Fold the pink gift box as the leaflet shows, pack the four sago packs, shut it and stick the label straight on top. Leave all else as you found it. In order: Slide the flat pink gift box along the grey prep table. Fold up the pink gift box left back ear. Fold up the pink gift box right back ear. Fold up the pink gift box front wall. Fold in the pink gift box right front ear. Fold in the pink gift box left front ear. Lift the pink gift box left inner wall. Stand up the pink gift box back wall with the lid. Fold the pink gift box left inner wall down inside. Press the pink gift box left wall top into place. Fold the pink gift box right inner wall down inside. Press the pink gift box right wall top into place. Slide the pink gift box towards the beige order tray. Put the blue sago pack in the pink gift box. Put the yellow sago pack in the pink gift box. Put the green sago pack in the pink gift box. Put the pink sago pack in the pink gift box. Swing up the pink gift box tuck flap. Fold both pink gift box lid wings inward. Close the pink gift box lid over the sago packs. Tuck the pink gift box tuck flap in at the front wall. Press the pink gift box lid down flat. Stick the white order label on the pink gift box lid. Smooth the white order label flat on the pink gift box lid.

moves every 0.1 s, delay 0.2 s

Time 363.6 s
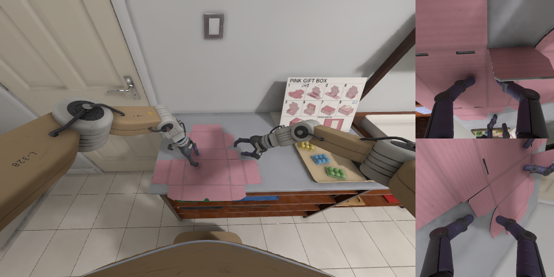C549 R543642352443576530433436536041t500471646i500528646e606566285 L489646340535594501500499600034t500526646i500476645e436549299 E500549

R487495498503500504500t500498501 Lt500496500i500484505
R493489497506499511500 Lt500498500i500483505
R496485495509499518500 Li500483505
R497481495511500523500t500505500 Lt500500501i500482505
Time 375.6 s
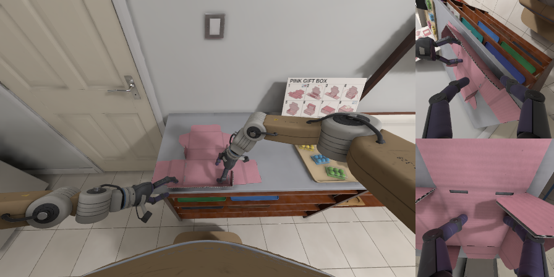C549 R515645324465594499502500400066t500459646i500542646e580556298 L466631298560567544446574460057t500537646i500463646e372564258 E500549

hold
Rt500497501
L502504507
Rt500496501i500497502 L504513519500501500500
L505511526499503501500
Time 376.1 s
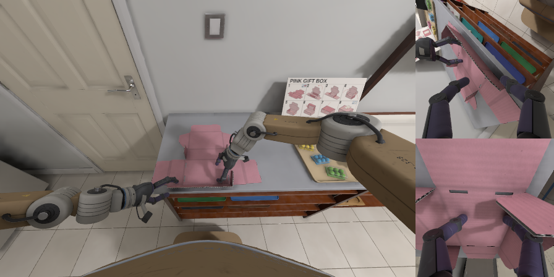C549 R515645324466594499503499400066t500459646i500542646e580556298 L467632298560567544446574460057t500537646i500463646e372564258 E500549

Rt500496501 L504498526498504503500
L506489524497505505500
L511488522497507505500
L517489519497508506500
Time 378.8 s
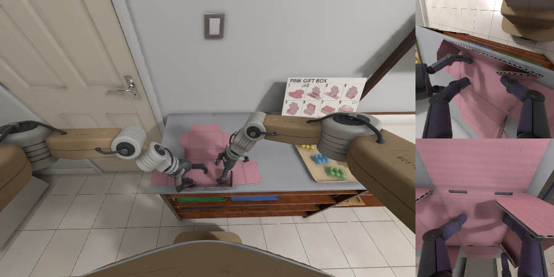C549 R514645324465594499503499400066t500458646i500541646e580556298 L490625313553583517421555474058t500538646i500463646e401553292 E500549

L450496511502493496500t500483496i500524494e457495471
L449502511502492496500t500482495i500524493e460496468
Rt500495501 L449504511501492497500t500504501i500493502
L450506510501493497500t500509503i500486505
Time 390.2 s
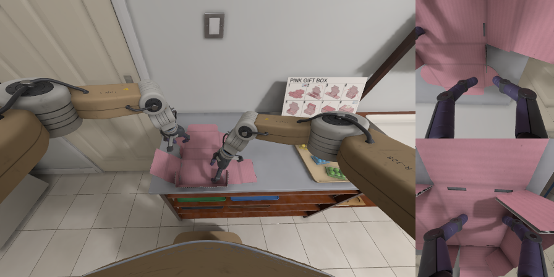C549 R508645324466594499502500400064t500460646i500541647e574556298 L469628351500594534400500498032t500525646i500476646e428540300 E500549

L499499499500500500500
hold
Rt500495501
Rt500494501i500509502
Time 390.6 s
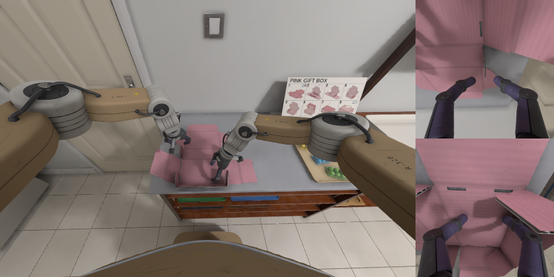C549 R508645324466594499502500400065t500459646i500541646e574556298 L469628351499594534400500497033t500525646i500475647e428540300 E500549

hold
L499499499
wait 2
Ri500510502 L499499499
Rt500493500
hold
L500504499t500499500i500503500
Rt500495501 L500512499t500494499i500509498
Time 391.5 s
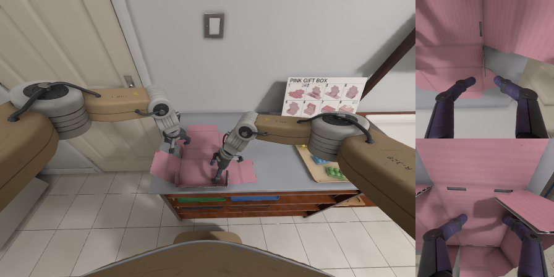C549 R508645324466594499503499400067t500457646i500541646e574556298 L468628351499594534400500497033t500525646i500475647e428540300 E500549

Rt500496501i500511502 L500517498t500499500i500501500
L499518498t500495499i500507498
L499515499t500499501i500500501
Rt500497500 L500506499t500496500i500506499
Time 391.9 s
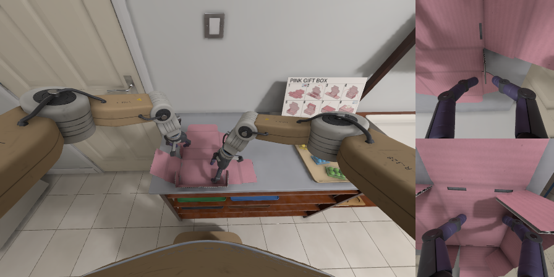C549 R508645324466594499503500400067t500457646i500541646e574556298 L468636351499594533400500497023t500521645i500481645e429545300 E500549

Ri500511502 Lt500502501i500498501
Rt500497501 Lt500501500
Lt500496500i500503501
Lt500495500i500504500
Rt500497501 Li500504500
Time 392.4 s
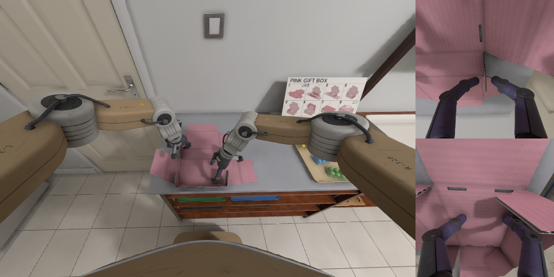C549 R508645324466594499503500400067t500458646i500541647e574556298 L469637351499594534400500497022t500520646i500481646e430546300 E500549

Lt500496500i500505500
Lt500495500
Rt500498500 Li500504500
Lt500495500i500505500
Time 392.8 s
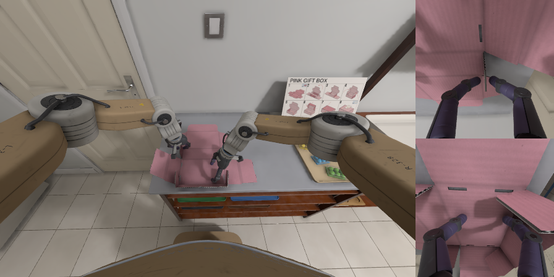C549 R508645324466594499503500400067t500458647i500541647e574556298 L469637351499594534400500497012t500515646i500486646e430546300 E500549

Lt500495500i500505500
Li500505500
Lt500495500i500505500
L499497495501500500500t500497499i500505498
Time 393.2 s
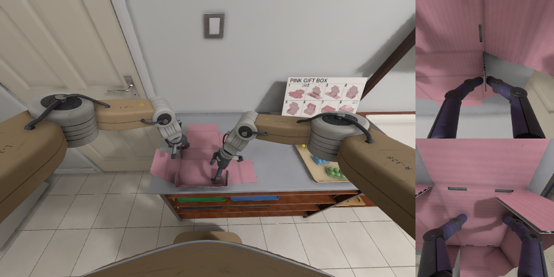C549 R508645324466594499503499400067t500458646i500541647e574556298 L469637351499594534400500497001t500509646i500491647e430546300 E500549

Rt500498500 L500493489504500500500t500493496i500512494
L500492483506500500500t500488493i500519489
L500492480506500500500
L500493480506500500500t500487494i500519490
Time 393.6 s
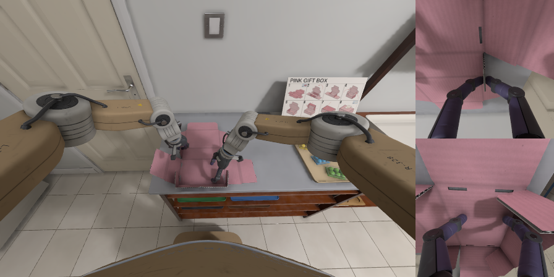C549 R508645324466594498503499400067t500458646i500542647e574556298 L469635348499593538400500497000t500508646i500493647e426545299 E500549

Rt500499500i500504501 L501495481505500500500
Rt500504500i500493500 L502498480505500500500
Rt500508500i500484499 L503500479506500500500
Rt500513499i500476498 L503503480506501500500
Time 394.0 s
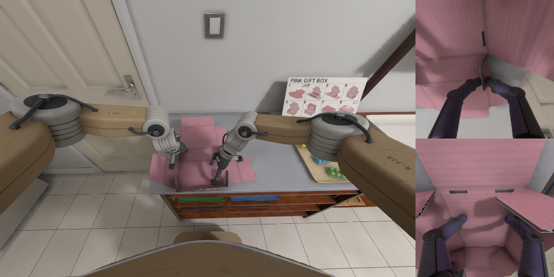C549 R508645323465594498504499400071t500459646i500547647e574556298 L469634340499589546400500497000t500507646i500493647e423546299 E500549

Ri500475498 L502508479505501500500e504507499
Rt500512499i500479498 L501513479504500501500
Rt500504500i500490500 L500517481504500501500
Rt500500501i500501501 L499516486
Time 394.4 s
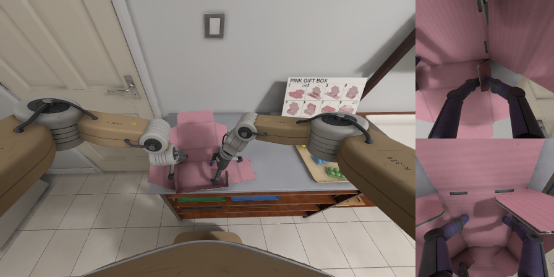C549 R507645324465594500503501400048t500465645i500530645e574557298 L469635333499583556400500498000t500506645i500492647e424549299 E500549

Rt500498501i500506502 L499511492500500500500
Rt500497501i500508502
Rt500496501i500510502 L498506499499500501500
hold
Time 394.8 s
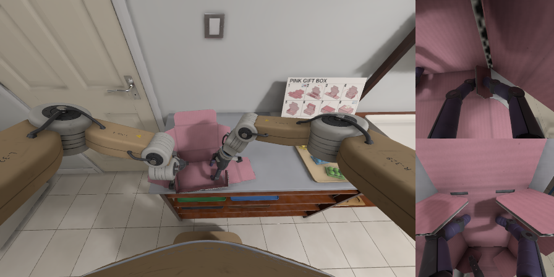C549 R507645324465594501502502400046t500465645i500527644e574557298 L470638330500581558400501498000t500504643i500490647e425552299 E500549

Rt500495501i500511502
Ri500512502 L498506498497498501500t500489495i500527486
Rt500494501 L498507494494494501500t500488494i500528485
L497508491492492500500
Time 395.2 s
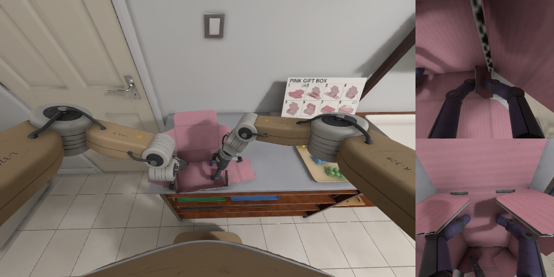C549 R507645324465594501502502400046t500465645i500528644e574557298 L470638330499581558400501497000t500503643i500490647e425552299 E500549

L496508491492493500500e506500500
L496507492492495500500e504496501
Ri500512502 L495507493493498500500e500494501
L496506494495499500500
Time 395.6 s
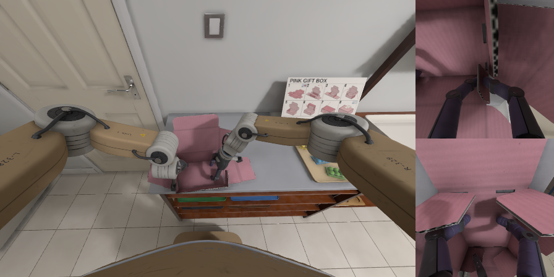C549 R507646324465594501502501400047t500465645i500529644e574557298 L469640327494587550401501488000t500503643i500490647e428552299 E500549

hold
hold
hold
R504486495499497499500
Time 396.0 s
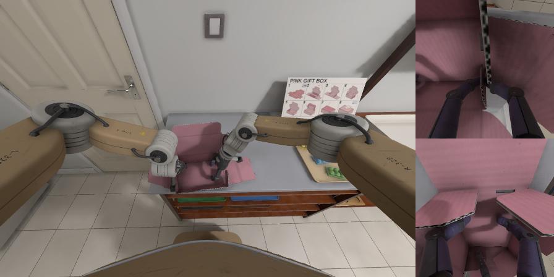C549 R507646324465594500502501400048t500465645i500529644e574557298 L468641325494589546401501486000t500504644i500491647e427551299 E500549

R507466494499493499500e508475506
R509454496499493503500t500497500i500506501 L499501498
R514458495498495507500t500496500i500504501
R519469495498499511500t500488500i500512500
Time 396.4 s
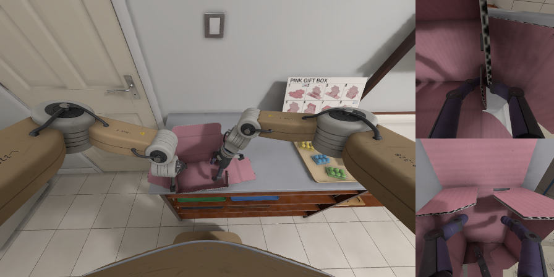C549 R509636322465594498509501400063t500460646i500540646e579549299 L468641324494589545401501486000t500504644i500491647e427550299 E500549

R522483496498502514500t500495500i500505500
R524490496498504516500t500486500i500515500
R524493496499505515500t500495500i500505500
R522496497499504515500t500485500i500516500
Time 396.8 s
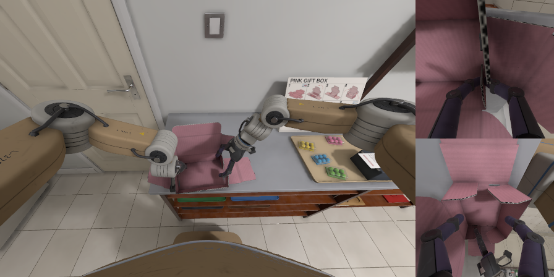C549 R519625321447585497508501400083t500450646i500549647e599549294 L468641324494589545401501486000t500504644i500491647e427550299 E500549

R521499498499502515500t500494500i500504499
R517504499500500514500t500487500i500514500
R514510500501499512500t500493500i500503499
R511516501502496511500t500488499i500514499
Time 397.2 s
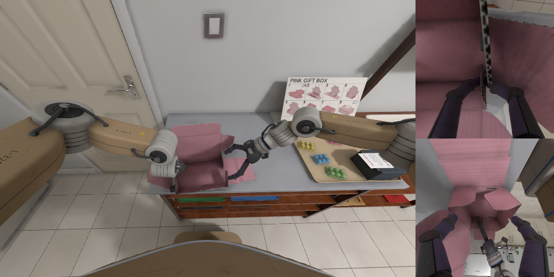C549 R526624321432573498504501400105t500438646i500560647e614555285 L467641324494589545401500486000t500504644i500491647e427550299 E500549

R508519503502495510500t500494499i500503500
R506522504503494510500t500489496i500514496
R502524504503494509500t500498500i500503500
R489525504502496506500t500489494i500514493
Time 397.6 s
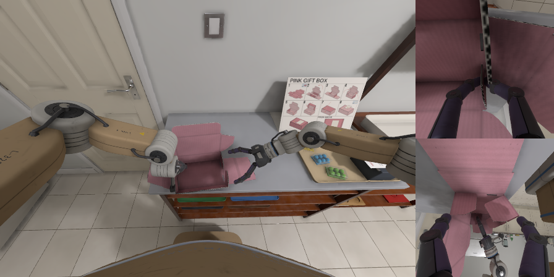C549 R531632322421561495510505401126t500426646i500571647e613562283 L467641324494589545401500486000t500504644i500491647e427550299 E500549

R477525504501498503500t500482487i500521487
R474515502501500501500t500481487i500519488
R477504498t500488491 Lt500486493i500526486
R479499496t500497497
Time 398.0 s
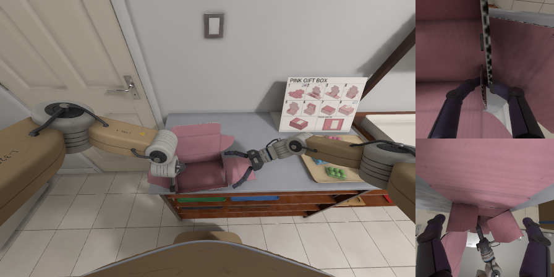C549 R525643324416554491515508402126t500410636i500588638e602569286 L467641324494589545401500486000t500504644i500491647e427550299 E500549

R481498496t500513509i500495502
R487498498t500515511i500489507
R495499500i500489507
R499499500t500499500i500497502
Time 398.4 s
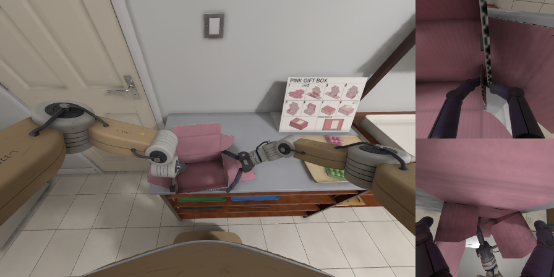C549 R516643323416554492515509401126t500412638i500591635e599571286 L468641324494589545401500486000t500504644i500491647e427551299 E500549

R499499500t500501500i500496502
R498499501t500502500i500496501
Rt500507504i500491505
R499498501t500506503i500490505
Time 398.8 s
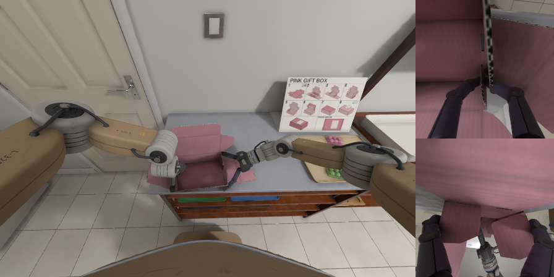C549 R516643324416554492515509401126t500414639i500588638e598571287 L467641324494589545401500486000t500504644i500491647e427551299 E500549

R499498501t500506503i500490506
Rt500505502i500490505
R498499500t500505503i500490505
Rt500506503i500489505
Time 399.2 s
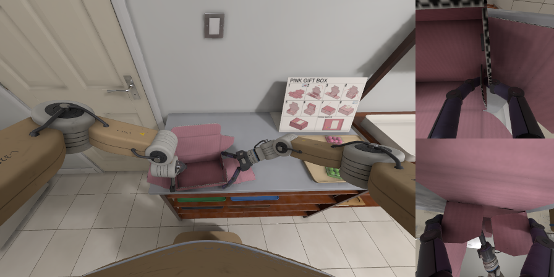C549 R516643325416554492515509401126t500421642i500582641e597570287 L467641324494589545401500486000t500504644i500491647e427551299 E500549

Rt500507503i500488505
Rt500507503i500488505
Rt500507503i500489505
Rt500512505i500484507
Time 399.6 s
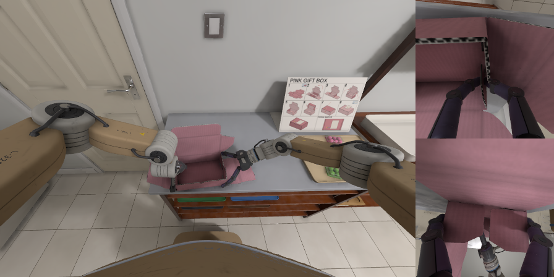C549 R516643325416554492515509401126t500424644i500577643e597570287 L467641324494589545401500486000t500504644i500491647e427551299 E500549

Rt500510504i500488506
R499500497t500508503i500489505 L500501500499501500500i500525487
R501500498500503500500t500513504i500481507 L502501504499503500500
R504500498500505500500t500518505i500472508 L505500509499505500500t500487493i500523488
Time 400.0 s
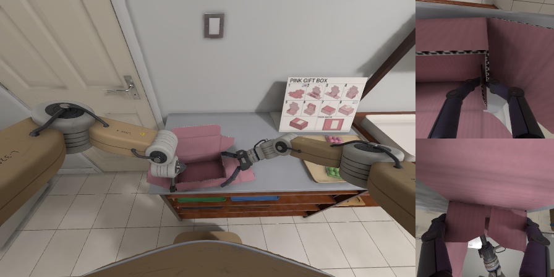C549 R516643325416554492515509401126t500426645i500578644e597570287 L468641324494589545401500487000t500504644i500491647e427551299 E500549

R506500499501506500500i500471508 L506500511499505500500
R507500500501506500500 L507500511500506500500
R507500500501505500500i500473508 L507500511500506500500
R506500500501505500500 L505500509500505500500
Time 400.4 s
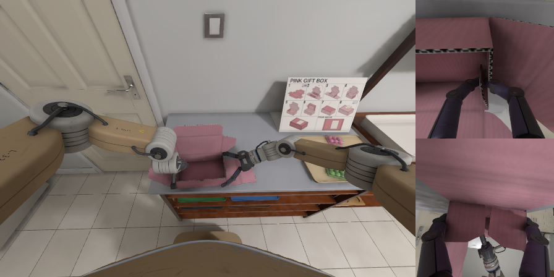C549 R518643326416554498507508401126t500428646i500577644e602571284 L470641328497589545400500493000t500504644i500491647e426550299 E500549

L503499505
R502500499
hold
Li500522489
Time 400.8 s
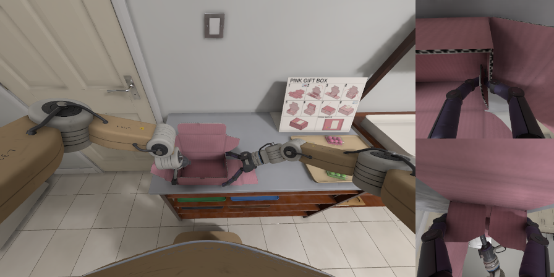C549 R520643326416554503502508400126t500428646i500578644e605572283 L472641331500589545400500499000t500504644i500491647e426549299 E500549

Lt500491496i500515494
Lt500498499i500504499
Lt500502500i500499500
Lt500504500i500497500
Lt500507500i500494499
Lt500513501i500490499
Li500492499
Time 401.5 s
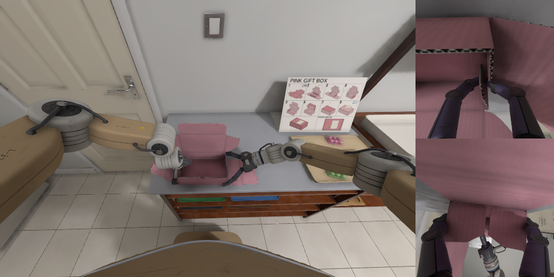C549 R520643326416554503502508400126t500428646i500578644e605572283 L472641331500589545400500499003t500508644i500488648e426549299 E500549

Lt500507501i500496500
Li500499500
hold
L499494498500500499500
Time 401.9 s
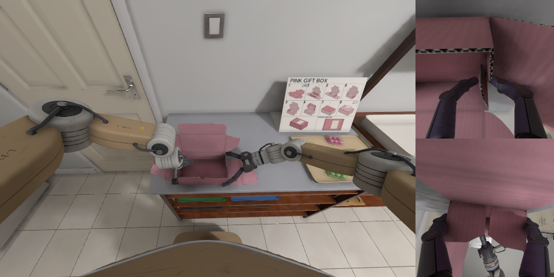C549 R520643326416554503502508400126t500428646i500578644e605572282 L472641331500589545400500499022t500519646i500480647e426549299 E500549

L496481496501501496500
L494468495503501493500
L494463495504500491500
L498463496504499489500t500501501i500499500e471481496
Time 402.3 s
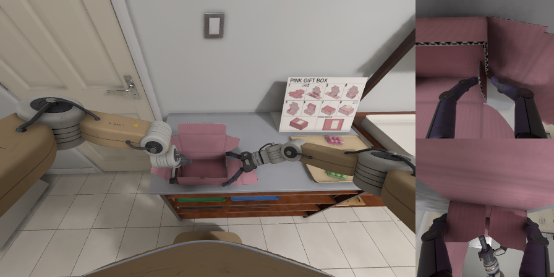C549 R520643326416554503502508400126t500428646i500578644e605572282 L471634330505588547400506500022t500520646i500480647e420545299 E500549

L510459500507498485500e475483496
L520456502510497481500t500502500e480490493
L524454503511497480500i500499500e482494494
L521460507510497482500e485498494
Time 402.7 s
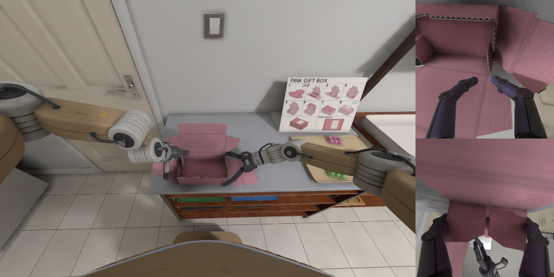C549 R520643326416554503502508400126t500428646i500578644e605572282 L477613331525577558405532499025t500521646i500480647e409538296 E500549

L511477518505498490500e489500496
L503491528502500497500e492503497
L501495532e495503499
L500496527e499501500
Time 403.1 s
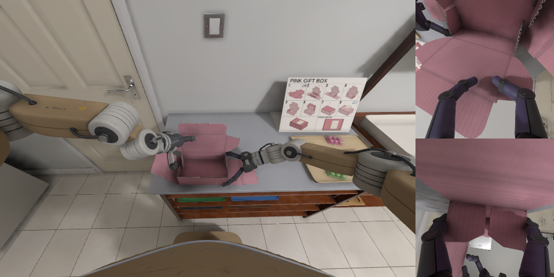C549 R520643326416554503502508400126t500428646i500578644e605572283 L481605339533570564410543499026t500522646i500479647e405537295 E500549

L500497516
hold
hold
hold
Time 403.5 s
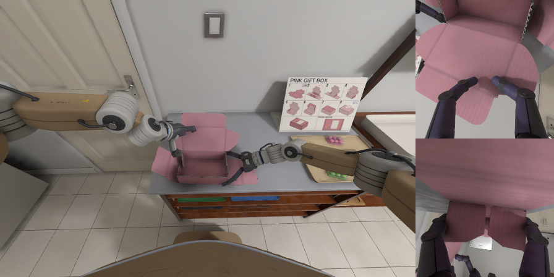C549 R521643326416554504501508400126t500428646i500577644e605572282 L481604347533569564410543500026t500522646i500479647e405537295 E500549

Ri500475508 L486499481497501498500t500502501i500498500
Rt500514505i500478507 L472498464494503497500t500503501i500497500
Rt500513504i500479507 L465499459494504498500t500504501
Ri500480507 L463501462493504498500t500502500
Rt500513504i500481506 L458504473492504497500e454500462
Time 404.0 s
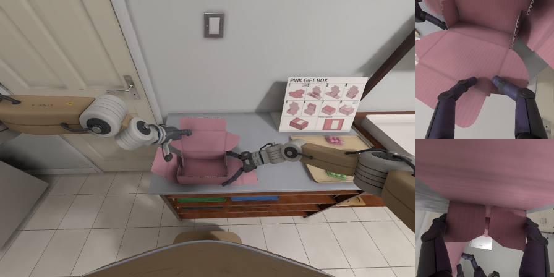C549 R520643326416554504501508400126t500427646i500578644e605572282 L473604337537572560411546499029t500523647i500477647e392537288 E500549

Rt500511504i500482506 L453507484492505497500
Rt500510504i500484506 L450512489493505495500
Rt500507503i500489505 L452516491494504492500
Rt500503501i500496502 L455522494496502487500
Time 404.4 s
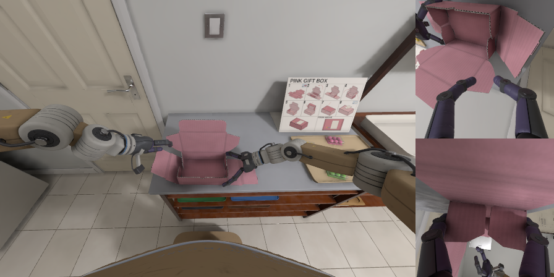C549 R521643326416554503502509400126t500427646i500578644e605572283 L452608326545576548414551500032t500525646i500476647e373539269 E500549

Rt500501500i500500499 L457528497498501482500
Ri500499500 L457532499499501479500
Rt500501501 L460531499500500480500
R501499499 L476518498501500488500
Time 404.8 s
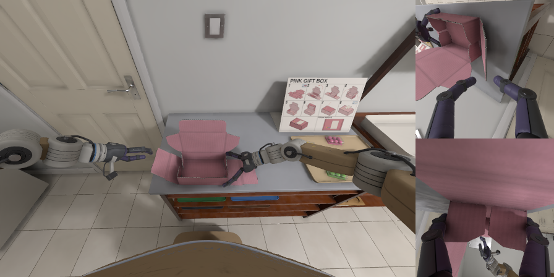C549 R521643326416554503502509400126t500425645i500581643e605572283 L433620325563564543429571499032t500525646i500476647e365545252 E500549

Rt500502501 L492506498
Rt500502501
Rt500506503i500491504
Rt500510504i500485506
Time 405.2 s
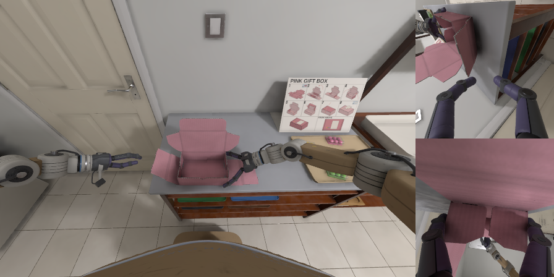C549 R521643326416554503502509400126t500424645i500582642e605572283 L426625325570557544437578500032t500525646i500476647e365548251 E500549

Rt500512504i500482506
L502498499
L503498499
hold
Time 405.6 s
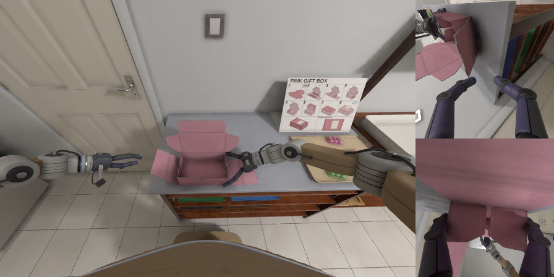C549 R521643326416554503502509400126t500428646i500578643e605572283 L427625325570557544437578500032t500525646i500476647e365548251 E500549

hold
hold
Rt500504501i500493503 L513505497500499493500
Rt500501500i500499500 L525514495500499488500
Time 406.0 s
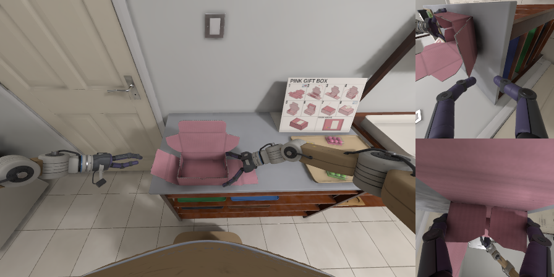C549 R521643326416554503502509400126t500428646i500579643e605572283 L427625325570557544437578500032t500525646i500476647e365548251 E500549

Rt500500501i500499500 L531523496500499492500e513523519
Rt500501500i500499500 L532526498
L520516499
Rt500502501i500502499 L507505498501500500500
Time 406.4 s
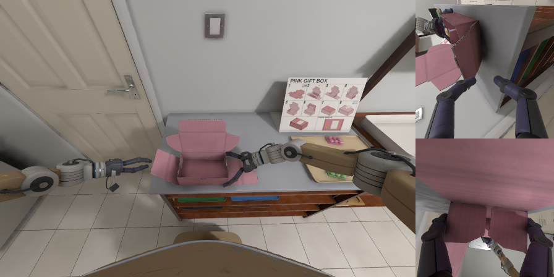C549 R521643326416554503502509400126t500425646i500581642e605572283 L439634324575549544446584499032t500525646i500476647e370557257 E500549

Rt500505502i500496502
Rt500509504i500490505
Rt500511504i500484507
Rt500513504i500478508
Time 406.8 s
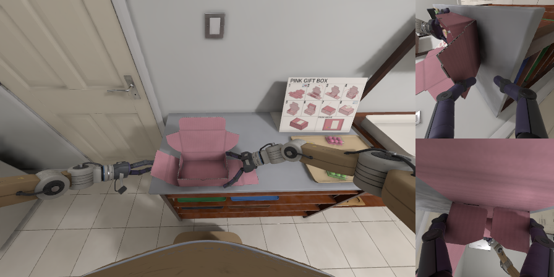C549 R521643326416554503502509400126t500428647i500582641e605572283 L441636324575548544446584499032t500525646i500476647e370558258 E500549

Rt500511503i500479507 L500498500
hold
Ri500481506
Rt500508503i500485506
